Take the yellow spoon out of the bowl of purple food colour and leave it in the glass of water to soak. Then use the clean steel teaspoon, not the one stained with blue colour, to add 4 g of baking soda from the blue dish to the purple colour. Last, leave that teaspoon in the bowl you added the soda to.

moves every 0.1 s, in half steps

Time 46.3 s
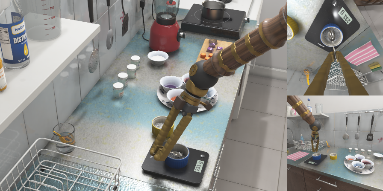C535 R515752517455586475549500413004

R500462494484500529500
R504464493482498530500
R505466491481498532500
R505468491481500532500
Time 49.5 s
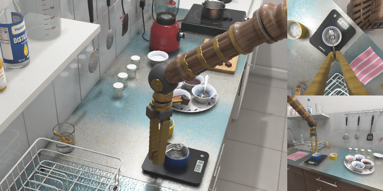C535 R514756516500600500550500413004

R499498501512500478500
R499498501508500488500
hold
hold
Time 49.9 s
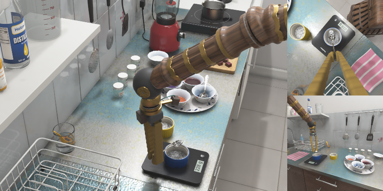C535 R514756517510599507550500413004

hold
hold
hold
hold
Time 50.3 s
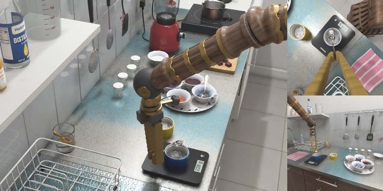C535 R514756517510599506550500413004

R500494508497502503500
R498488517494502506500
R497480533492502512500
R494472547492504517500
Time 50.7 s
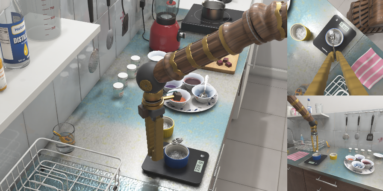C535 R514754520506600502549499413004

R492470564492506520500
R494474577492506517500
R492486587495506511500
R494494591499508507500
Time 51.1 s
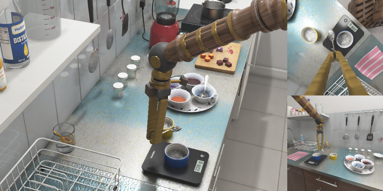C535 R512749536493600495545499411004

R494500594500508506500
R495502595502508504500
R495504595502508504500
R494504594502508504500
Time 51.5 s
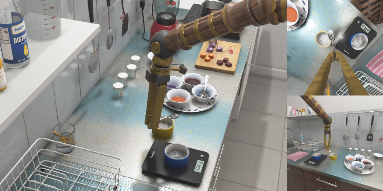C535 R511749557490599495539499408004

R495504595500510503500
R495504595500510503500
R494502594502508504500
R494502594502506504500
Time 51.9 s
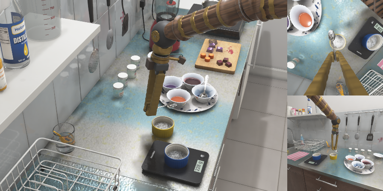C535 R509750578487599494533499406004

R495502592502508504500
R495504589502508504500
R497502588502506504500
R497502585500506503500
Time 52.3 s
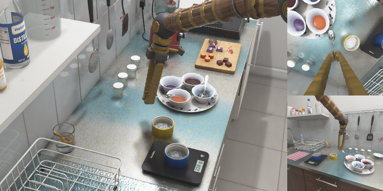C535 R508750598484598494529499404004

R498502586500506503500
R495504586502506504500
R497504588502506504500
R497502585502506504500
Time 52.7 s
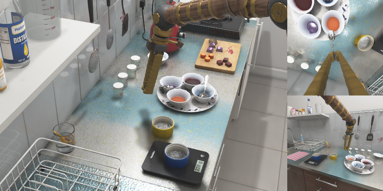C535 R507751617481598494525499403004

R497502585502506504500
R497502585503506503500
R496502576501506501500
R497502564500506503500
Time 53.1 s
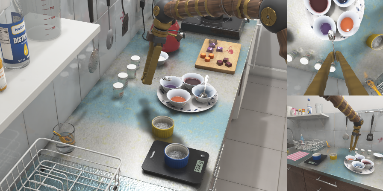C535 R507752635479598495520499402004

R498500545
R501502528501502501500
R500500514
hold
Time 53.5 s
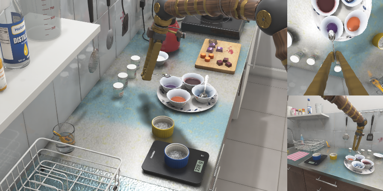C535 R506752642478597495519499402004

hold
hold
hold
hold
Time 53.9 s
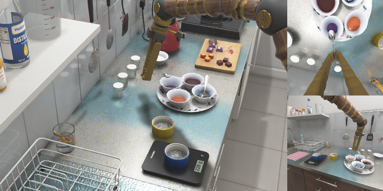C535 R506752642478597495518500402004

hold
R501496499499500504500
R503492500499500510500
R507488501498500520500
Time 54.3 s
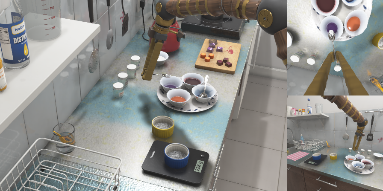C535 R507752642475597495518500402004

R510484501495500528500
R511480500494500533500
R514480500492500534500
R514480500493500537500
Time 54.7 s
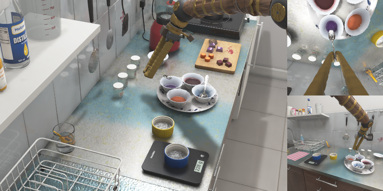C535 R509748642454588491518500402004

R513478501493500537500
R514478502493500537500
R517478502493500537500
R520480502493500537500
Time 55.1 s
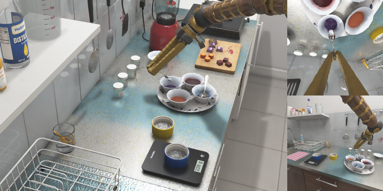C535 R512743642431572487518500402004

R524480504493500537500
R524480504493500537500
R523480505493498537500
R523482505494498536500
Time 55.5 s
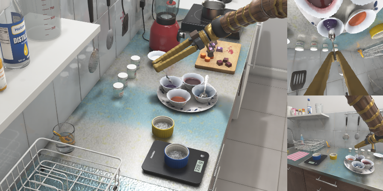C535 R517739643415550484518500402004

R521482504495500531500
R514484497495500523500
R510484490497496511500
R501476473499492501500
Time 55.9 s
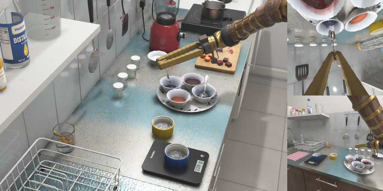C535 R521735643408534482519500402004

R495466456500490494500
R493466438503486491500
R494468422503482491500
R496480408503480491500
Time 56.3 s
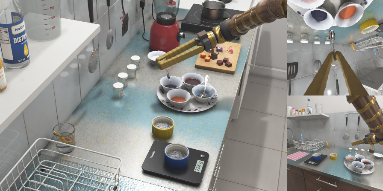C535 R520729630411538474528500404004

R497490398501478493500
R500500392503478494500
R500502392503476494500
R498502391503476494500
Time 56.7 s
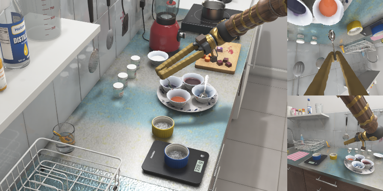C535 R519728607418543463542501409004

R501502391500476494500
R501502391500478494500
R498502391501476496500
R501502391503476494500
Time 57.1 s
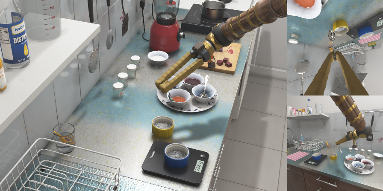C535 R519728583426546451556501417004

R501502391503476494500
R504502394501478496500
R506502392500478497500
R507500391501476499500
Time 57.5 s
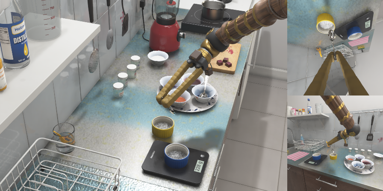C535 R520729560436549441568500427004

R507500391501476499500
R508500392500476497500
R510500394500478497500
R508502392501478499500
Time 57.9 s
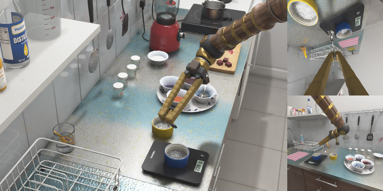C535 R522729536448551431579500439004

R507500394500478500500
R506500401499478499500
R507500411500480497500
R505498436501486499500
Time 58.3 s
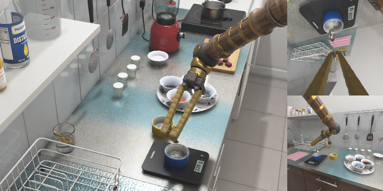C535 R524730514459551425588500452004

R503498462500492500500
R501500482
hold
hold
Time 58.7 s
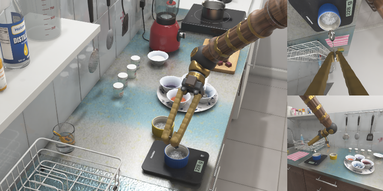C535 R524729508462551423589500455004

hold
R497510503
R493522504499500501500
R487538507497500503500
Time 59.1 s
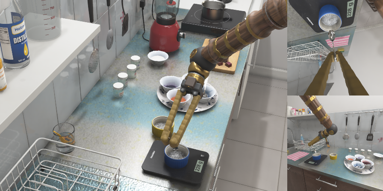C535 R523732509462551423590500455004

R488546510496500502500
R492546509
R497540506
R504530507503500500500
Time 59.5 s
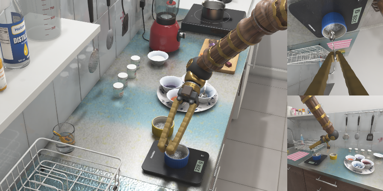C535 R521742511461549422590499456004

R512518511507500498500
R516510515508500497500
R517506517508500497500
R517506517507500496500
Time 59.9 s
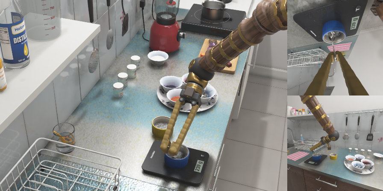C535 R525745514462553424590501456004

R517506517508500494500
R512508511513500493500
R507512504515500493500
R501516496520500491500
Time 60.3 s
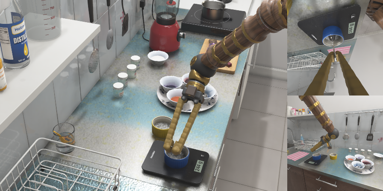C535 R527747516464561429590500455004

R497518489522500488500
R494520486527500487500
R493520487527500487500
R493518487525500488500
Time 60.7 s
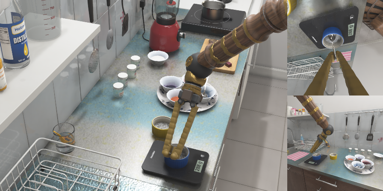C535 R526751514471575441590500456004

R494518486525500488500
R495516487529500486500
R494514489531500485500
R494510489531500485500
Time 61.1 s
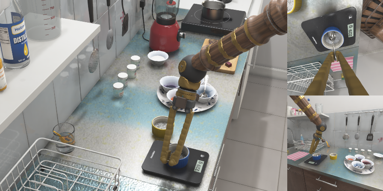C535 R525755511480588458590500456004

R495508490532500484500
R497504492532500484500
R497502492534500485500
R497502494532500486500
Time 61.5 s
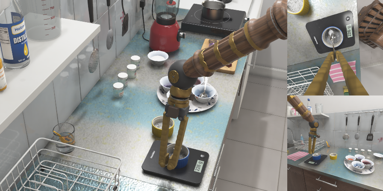C535 R524756509491598481590500456004

R498500496531500485500
R501498496531500485500
R501498496531500485500
R501498499522500488500
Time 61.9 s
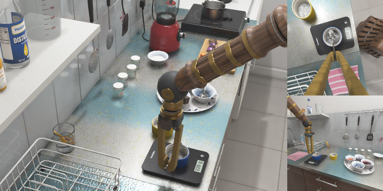C535 R524756508502600504590500456004

R500498500515500493500
R500498500507500496500
hold
hold
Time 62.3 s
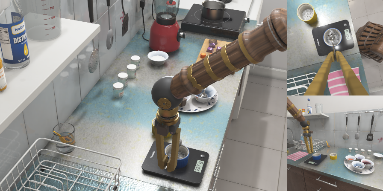C535 R524756508506599511590500456004

hold
hold
R499494507497502503500
R496488516493504504500
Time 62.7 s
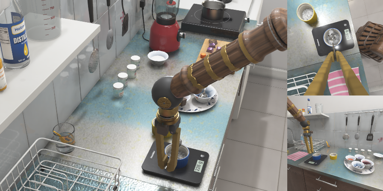C535 R524756509505599510589500455004

R492478531487508507500
R490472546483510509500
R488470563482514510500
R485476574485516510500
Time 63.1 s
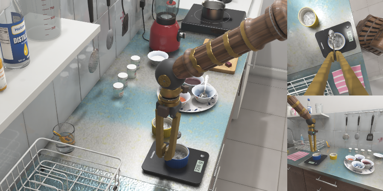C535 R521750518499600498586500448004

R484484584490518507500
R484494590496520504500
R484500592499520504500
R484502592500520503500
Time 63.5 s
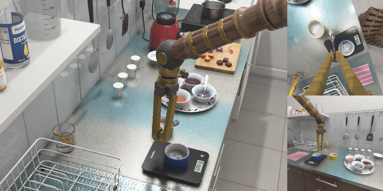C535 R518748538494599492577500437004

R486504594500522503500
R486502594500522503500
R484502592500520503500
R484502592500520503500
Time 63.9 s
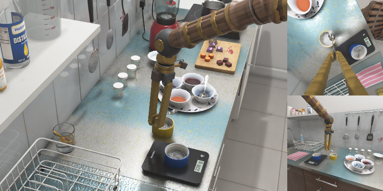C535 R514749558491599491566500425004

R486502594500520503500
R486504594500520503500
R488504591500520503500
R488502588500518503500
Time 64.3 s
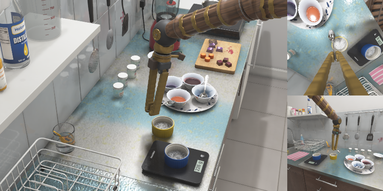C535 R511750578488599491554499416004

R491500588502516504500
R492502587502516504500
R494502585500516503500
R495502586500516503500
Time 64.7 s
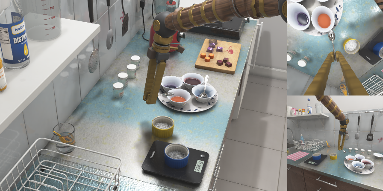C535 R509750597484598492544499410004

R495504586500516503500
R494502585502516504500
R494502585502514504500
R494500585502514504500
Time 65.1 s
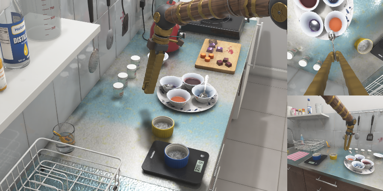C535 R508751616481598493533500406004

R495504586501516501500
R494502585501516501500
R494502577500514503500
R496502565502512504500
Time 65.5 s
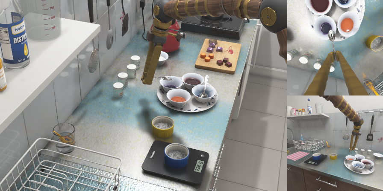C535 R507751635479598494523499403004

R497500544503508503500
R499500527501504501500
R499498513
hold
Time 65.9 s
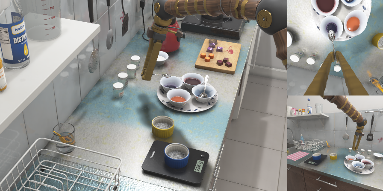C535 R506752642478597495519500402004

hold
R501500499
hold
hold
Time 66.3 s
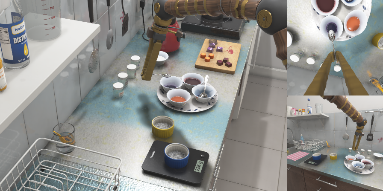C535 R506752641478597496519500402004

hold
R501496501499500504500
R504492501497500511500
R507488501496500521500
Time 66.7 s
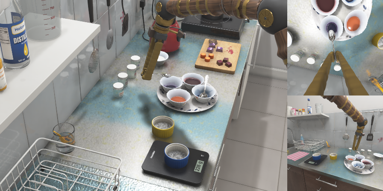C535 R507751642474596495519500402004

R510484501495500528500
R513482501494500533500
R514482500493500537500
R514480502493500537500
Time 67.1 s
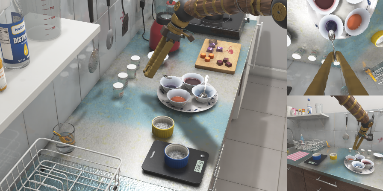C535 R509748642452587491519500402004

R514478502493500537500
R514480502494500536500
R517480502494500536500
R520480502491500536500
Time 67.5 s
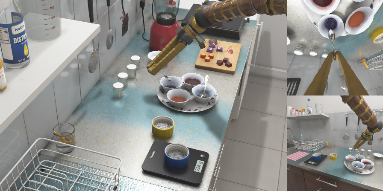C535 R512743642431571488518501402004

R521480504493500537500
R523480505493500537500
R524480504493498537500
R524482504492498534500
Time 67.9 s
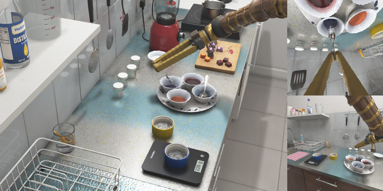C535 R517739643414549484518500402004

R521484504494500530500
R514490502496500521500
hold
R496510499501498493500
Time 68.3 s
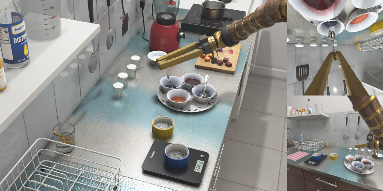C535 R521737644408535483518500402004

R489522497504500479500
R484528496505500469500
R483532498506500464500
R482534496507500463500
